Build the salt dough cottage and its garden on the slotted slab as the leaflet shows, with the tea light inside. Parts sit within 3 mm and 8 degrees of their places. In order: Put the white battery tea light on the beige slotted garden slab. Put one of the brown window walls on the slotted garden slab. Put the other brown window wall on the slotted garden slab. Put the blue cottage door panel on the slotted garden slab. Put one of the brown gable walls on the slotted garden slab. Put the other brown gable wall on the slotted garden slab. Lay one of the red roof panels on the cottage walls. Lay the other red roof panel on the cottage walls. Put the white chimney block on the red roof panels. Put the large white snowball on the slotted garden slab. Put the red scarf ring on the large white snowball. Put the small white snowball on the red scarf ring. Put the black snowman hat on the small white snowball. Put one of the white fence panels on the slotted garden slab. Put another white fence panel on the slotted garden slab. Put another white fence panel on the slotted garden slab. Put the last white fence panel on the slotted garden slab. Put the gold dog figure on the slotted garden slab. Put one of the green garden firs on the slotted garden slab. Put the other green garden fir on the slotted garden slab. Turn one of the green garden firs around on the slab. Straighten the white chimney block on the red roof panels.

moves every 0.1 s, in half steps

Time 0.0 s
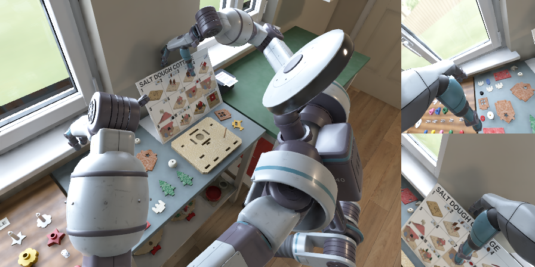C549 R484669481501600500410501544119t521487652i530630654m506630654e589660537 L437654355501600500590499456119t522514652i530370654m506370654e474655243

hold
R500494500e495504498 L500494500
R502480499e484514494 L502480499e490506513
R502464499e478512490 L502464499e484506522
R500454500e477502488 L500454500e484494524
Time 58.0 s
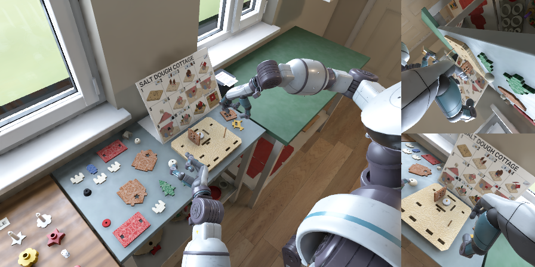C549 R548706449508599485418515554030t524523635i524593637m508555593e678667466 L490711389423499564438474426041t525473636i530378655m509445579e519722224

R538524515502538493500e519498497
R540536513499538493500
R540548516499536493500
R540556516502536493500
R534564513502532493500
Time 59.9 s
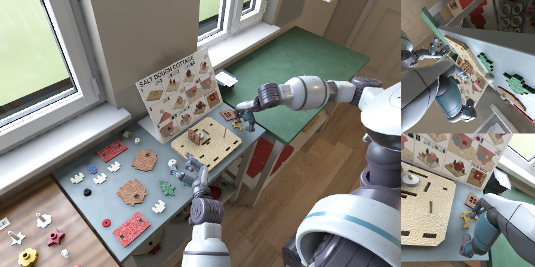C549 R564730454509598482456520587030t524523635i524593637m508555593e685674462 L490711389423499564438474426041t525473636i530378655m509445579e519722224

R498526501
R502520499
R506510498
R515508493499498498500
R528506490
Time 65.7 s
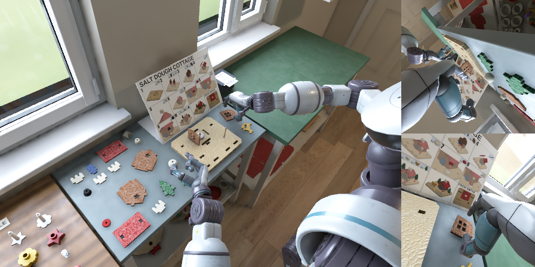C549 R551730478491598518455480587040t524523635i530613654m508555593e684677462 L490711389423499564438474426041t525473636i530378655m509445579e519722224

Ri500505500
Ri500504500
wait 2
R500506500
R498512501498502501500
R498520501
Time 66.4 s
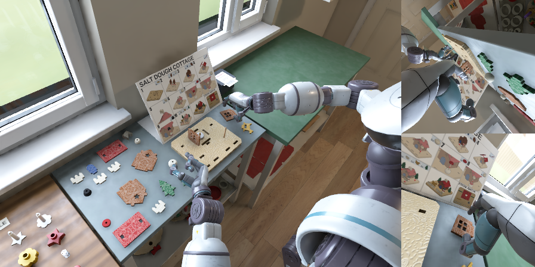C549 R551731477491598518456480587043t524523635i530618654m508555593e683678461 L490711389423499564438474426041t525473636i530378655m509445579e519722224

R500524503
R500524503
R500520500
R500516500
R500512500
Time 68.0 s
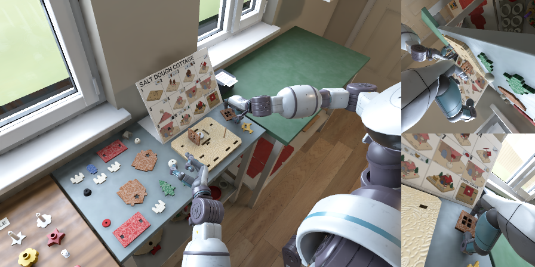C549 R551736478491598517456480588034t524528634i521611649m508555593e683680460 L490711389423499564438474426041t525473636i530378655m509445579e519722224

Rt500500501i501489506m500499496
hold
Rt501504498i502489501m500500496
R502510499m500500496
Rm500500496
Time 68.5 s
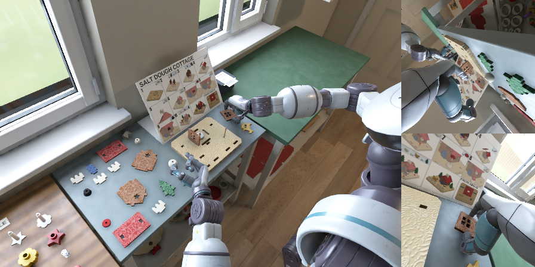C549 R551736478490598518456480588034t525528635i521611654m508554587e684680460 L490711389423499564438474426041t525473636i530378655m509445579e519722224

Rt499502499m500500496
hold
Rm501500496
hold
Rm500500497
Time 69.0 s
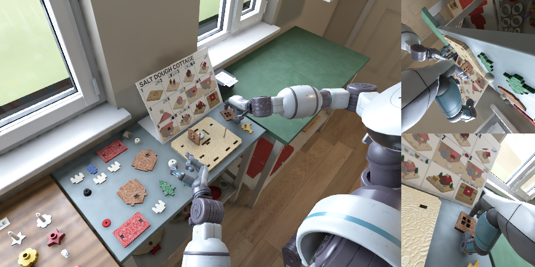C549 R551736478490598518457479588034t524528635i521611654m509554581e684680460 L490711389423499564438474426041t525473636i530378655m509445579e519722224

Ri501487501m500501498
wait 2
Lt501503504i500499500m500502505
Lt504513513i500496500m499501530
Rm500501499 Lt499527517i500495500m498480560
Lt497532512i500495499m498442566
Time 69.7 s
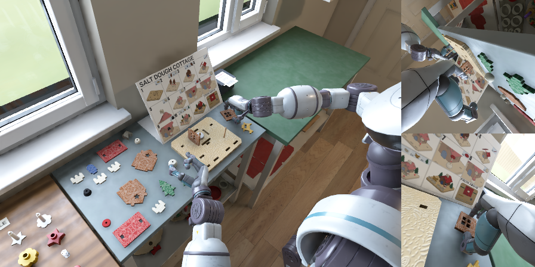C549 R551736478490598518457479588034t524528635i521611655m509555579e684680460 L490711389423499564438474426055t527486649i530373654m508447610e519722224

Lt494524504i500497499m498426545
Lt499514499m499451517
Lt498507498m500479501
Lt499504499m500489499
hold
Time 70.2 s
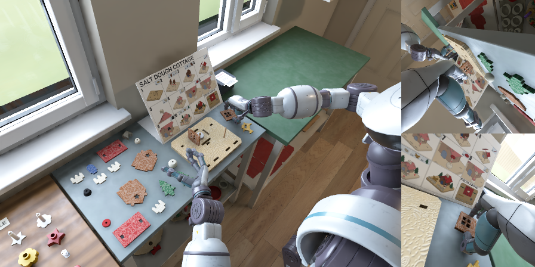C549 R551736478490598518456479588035t524528635i521611655m509556579e684680460 L490711389423499564438474426118t522513652i530373654m506377654e519722224

Lm500493500
hold
Lt500499500i500501500m500503500
R500508500 Lt500495501i500504500m500507500
R500506500 Lt500492501i500507500m500510500
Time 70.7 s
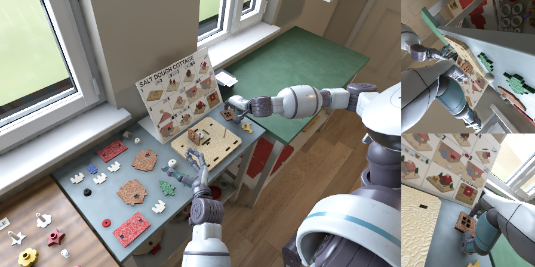C549 R551736478490598518456479588035t524528635i521611655m509556579e684680460 L490711389423499564438474426116t522512652i530377656m506373654e519722224

R500504500 Lt500490501i500506499m500511500
R500502500 Lt500490500m500511500
R500500500 Lt500489500i500505499m500511500
R500498500 Lt500489500i500507499m500511500
R500496500 Lt500489500i500510500m500511500
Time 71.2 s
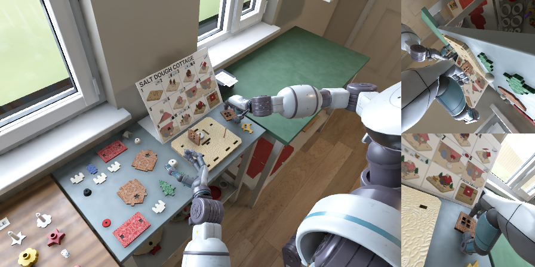C549 R551735478491598517456480588035t524528635i521610655m509556579e684680460 L490711389423499564438474426083t522494653i530389654m506392654e519722224

R500496500 L501498502500500497500t500489500i500511500m500511500
R500494500e498492504 L510494512498500494500t500489500i500511500m500511500
R500494500e498490504 L522488526494500487500t500489500i500511500m500511500
R500490500 L539478546489500478500t500490500i500511500m500511500
R500486500 L553470563484500469500t500491500i500511500m500511500e468530605
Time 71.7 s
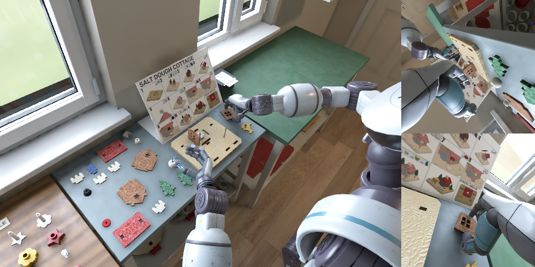C549 R551733478491598517456481588035t524528635i521610655m509556579e683678461 L496709396424512564435478427050t522478653i530406655m506409654e516724232

R500478500 L561466572482500466500t500491500i500511500m500511500e470534635
R500474503 L562464573482500463500t500491500i500511500m500510500e476532648
R501478502497498505500 L560462575482500463500t500491500i500510500m500505500e480524656
R503486497493496511500 L560464575482502463500t500491500i500505500m500504500e485514659
R506486498488492520500 L562464576482502463500t500497500i500504500
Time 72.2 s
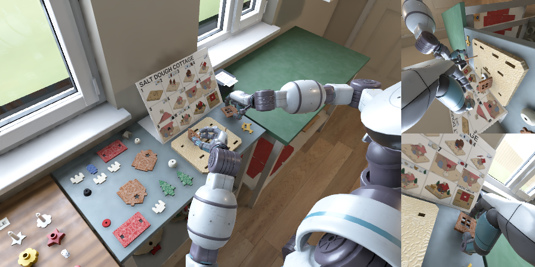C549 R551729478487598515456481588035t524528635i521610655m509556579e686676461 L511701413432541561430486430026t522466653i530420655m506420654e511731270

R507482496483488527500 L560464575482500463500t499497500m500501500
R507478496482488531500 L560464575483500464500t500498499i500503499m500501499
R509478495481488534500 L559464576483500464500t500499500i501500500m499500500e516486649
R507478496481488534500 L559466576482500463500t500499500i500499500e518476642
R507480496481486534500 L560464578482500463500m500499501e487450621
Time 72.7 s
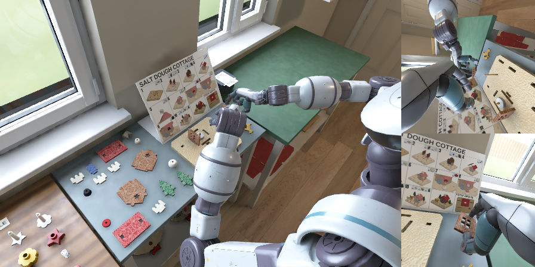C549 R552723476459591497451482585035t524528635i521610655m509556579e701669458 L529692434452572550427499432022t522463653i530421654m505421654e513728308

R507478496481486534500 L560464578483500464500e450420599
R506480495481486534500 L556466576483500464500e437406584
R505480496481486534500 L556466576482502463500e441402576
R505482496480486535500 L556466576483502462500e447400571
R507482496480488535500 L556470576485500463500e459406566
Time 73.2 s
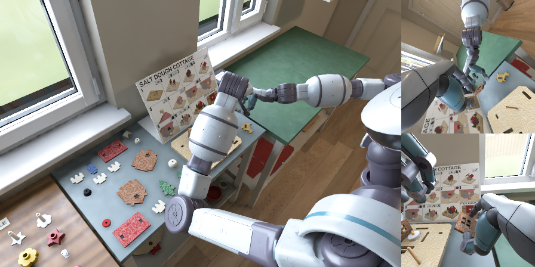C549 R552717473437574477447480582035t524528635i521610655m509556579e712662454 L546684453477590536428510431022t522463653i530421655m506421655e500704332

R506484495480488532500 L552476574486500465500e493436566
R505482496480486532500 L540492563490502472500
R503484497481486534500 L524516548493502480500
R503484495481486534500 L509528529
R502484493483488533500 L500528516
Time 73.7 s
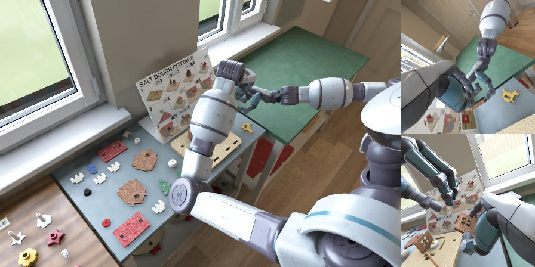C549 R552711472423548458443478579035t524528635i521610655m509556579e717664451 L554686465494596529430517430022t522463653i530421655m506421655e502697344

R502482496482488531500 L498518504
R503486495480488532500
R500486494481488534500
R500488494482488531500
R500488497487490524500e486536493
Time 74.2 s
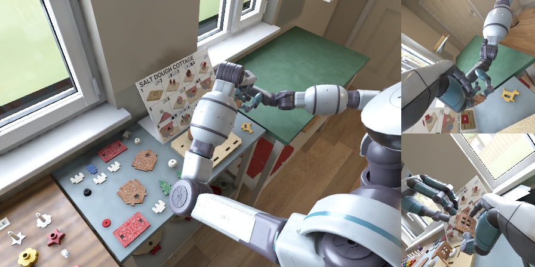C549 R553706470419518444442475577035t524528635i521610655m509556579e716673448 L554687465494595529430517430022t522463653i530421655m506421655e502698343

R500492497490494516500
R500498497495496510500
hold
R500500500500500500500
hold
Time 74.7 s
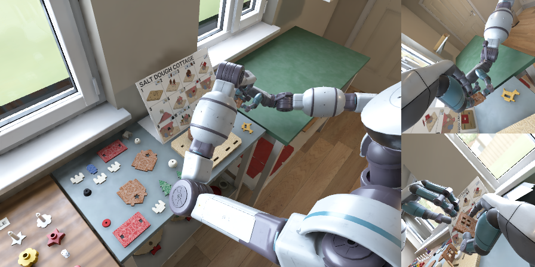C549 R553705469419512442441474577035t524528635i521610655m509556579e714677448 L554687465494595530430517430022t522463653i530421655m506421655e502698343

hold
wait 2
L498506501502498496500
L497514503505498493500
L497524505
L496526508
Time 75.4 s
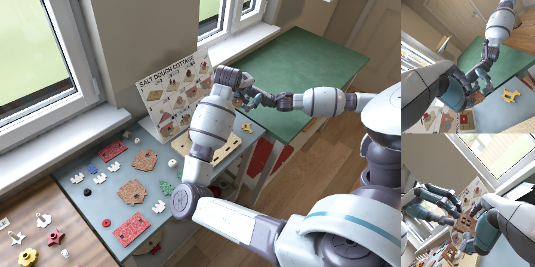C549 R553705469419512442441474577035t524528635i521610655m509556579e714677448 L553690466496595531432521430022t522463653i530421655m506421655e503701341

L499524508
L501518507
hold
L500502500
hold
hold
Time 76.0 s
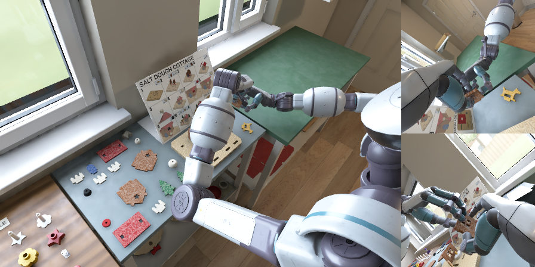C549 R553705469419512442441474577035t524528635i521610655m509556579e714677448 L553694467496595531432521430022t522463653i530421655m506421655e504702341

Lt500491500i500509500m500508500
Lt504473493i501518494m501517492
Lt505472492i500518494m501517492
Lt506471489i500517493m501517491
Lt506467484i499517492m500516490
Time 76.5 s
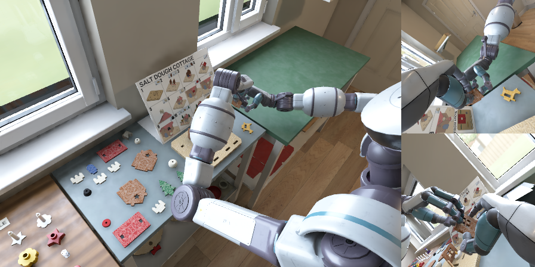C549 R553705469419512442441474577035t524528635i522610655m509556579e714677448 L553694467496595531432521430002t523453652i531430653m507430652e504702341

hold
Li498517492
hold
Rt501500498i500498499 Lt503469485i498520491m503512493
Rt501498498i500501499m500499502 Lt502469485
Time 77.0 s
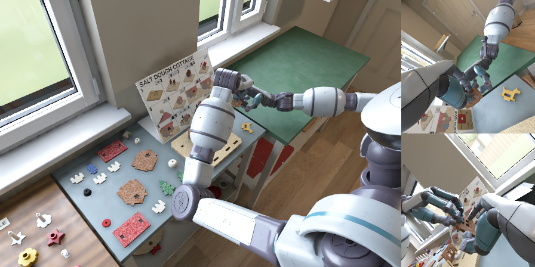C549 R553705469419512442441474577028t524529633i522599655m509556579e714677448 L553694467496595531432520430000t525451652i530428653m504433649e504702341

Rm500499504
Rm500499504
Rt500501500i500499500 Lt501476490i499515494m501509495
Rt500502500i500498500 Lt500492497i500505498m500503498
Ri500497500m500500499 L498498501t500501500i500499500m500499500
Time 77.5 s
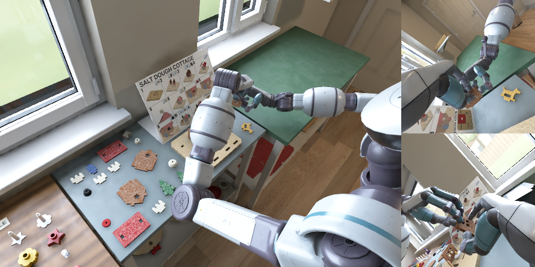C549 R553705469419512442442474577028t524529632i522600654m509555583e714677448 L553694467496595531432521430002t525452652i530427653m504433650e504702341

Rt500500501i500500501
Ri500501500m499500500 Lm500499500
Ri500501500m500500501 Lt500500499i500500499m500499500
Rt500501500i500499500 Lt500502500i500498500m500497500
Rt500502499i500498500m500500499 Lt500504500i500496500m500496500
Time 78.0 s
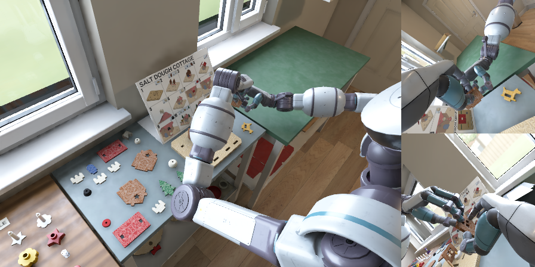C549 R553705469419512442441474577028t524529633i522599655m509555583e714677448 L553693467496595531432521430007t525455652i530425653m505430650e504702341

Rt500496500i500501494m500500510 Lm500497500
Rt500499501i501499489 L500492497t499505500m500497501
Rt500503501i502496484m500500509 L502484493t497504501i500499501m501497503
Rt500507500i502493486 L502472490t497504501m501496504
Ri502491492 L504468489m501496503
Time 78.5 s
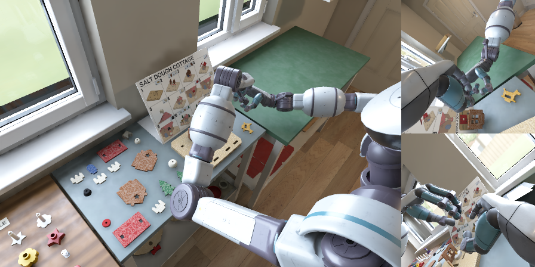C549 R553705469419512442441474577021t524532633i524592637m509554593e714677448 L553689466496595532432521430018t523461653i530421654m505424653e503701341

R500502500498500501500i502491497 L504476492498500501500t498502500
Ri501491499 L503492495t499501500m500498500
L502500499498500501500m500499500
R498498501i500495500
Ri501496500
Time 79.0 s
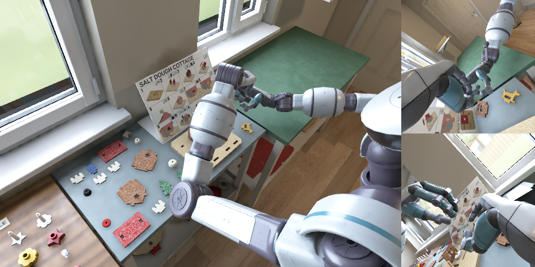C549 R553705469419511442442474577013t524534633i526581635m509554593e714677447 L554687465496595531431519430020t522463653i530422654m506422654e503700342

Rt500501500
Rt500503500i500498500
Rt500499500
Rt500502499i500497499m500500499
Rt500502500i500500499m499500500
Rt500501500i500499500
Rt500502499i500498499m500500498
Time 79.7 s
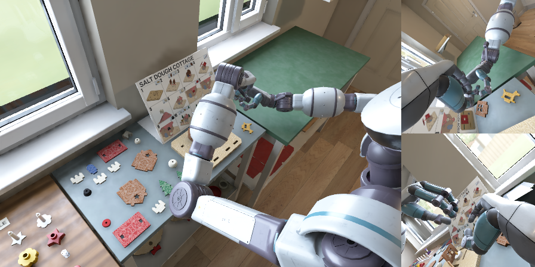C549 R553705469419511442442474577009t524536633i526578635m508554593e714677448 L554687465496595531431519430020t522463653i530422654m506422654e503699342

Rt500501500i500501500m501500500
R498500501502498499500t500500501i500503501
R498502504507496496500t500494502i499509502
R498504510516494494500t500489502i498513502
R497508515525490489500t500487503i498513501
R497510518531486487500t499491501
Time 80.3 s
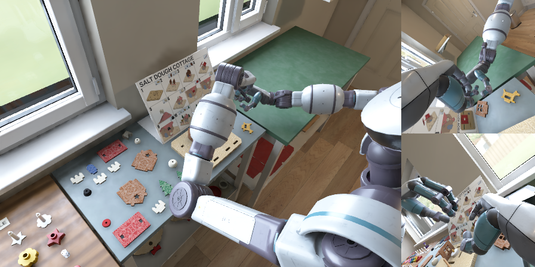C549 R552707471422520440437469571024t524528635i525590637m509554592e712674450 L554687465496595531431519430020t522463653i530422654m506422654e503700342

R495510519532486486500
R494512518534486484500
R497512518534486484500
R497512518534486484500
R496512517534486484500
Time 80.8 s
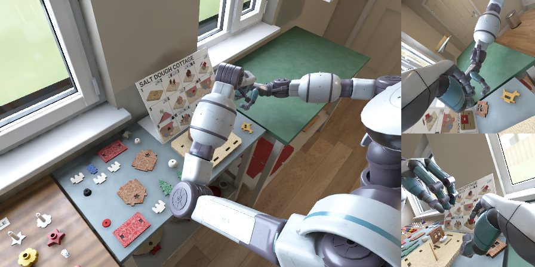C549 R552710475433545441426460554030t524523635i524594637m509554593e707665456 L554687465495595531431519430020t522463653i530422654m506422654e503699342

R494510518534484484500
R496512517532484486500
R494512515532486486500
R494512515534486484500
R494510515534486484500
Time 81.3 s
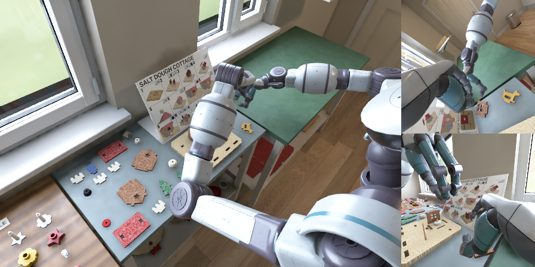C549 R551715480447569450415457530030t524523635i524594637m509554593e701660461 L554687465496595531431519430020t522463653i530422654m506422654e503699342

R494512515534486484500
R493514514534486484500
R493514514534486484500
R496514514532486486500
R496514514532486486500
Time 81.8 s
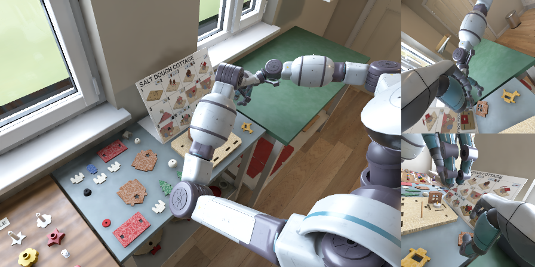C549 R550719484463587468407463507030t523523635i524594637m509554593e696655464 L554687465496595531431519430020t522463653i530422654m506422654e503699342

R495514512532486486500
R495516512531486484500
R495520512530488486500
R495524512528488487500
R496530508521490490500
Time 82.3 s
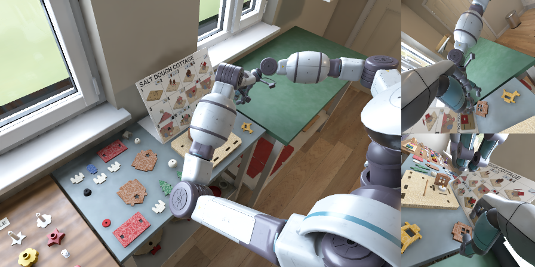C549 R549725489478597492404477485030t523523635i524594637m509554593e690651467 L554687465496595531431519430020t522463653i530422654m506422654e503699342

R498530504
R500524500504500499500
R500512500
R500502500500500500500
hold
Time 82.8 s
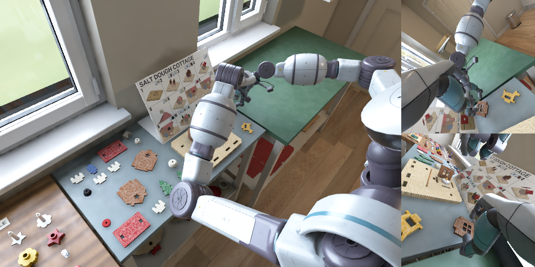C549 R549730490480598496404480482030t523523635i524594637m509554593e688652467 L554687465496595531431519430020t522463653i530422654m506422654e503699342

hold
hold
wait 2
Ri505492504
hold
Ri505493504
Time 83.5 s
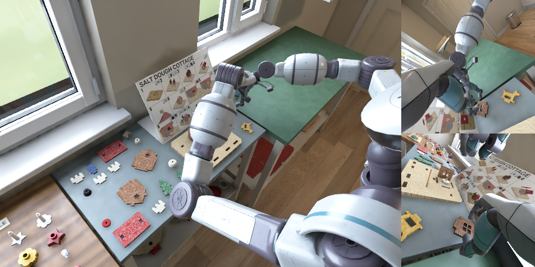C549 R549730490481598496404480482027t524523635i528588640m509554593e688652467 L554687465496595531431519430020t522463653i530422654m506422654e503700342

Ri502499504
Ri500502504
Ri500504504
Ri500505503
Ri500505503
Ri500505503
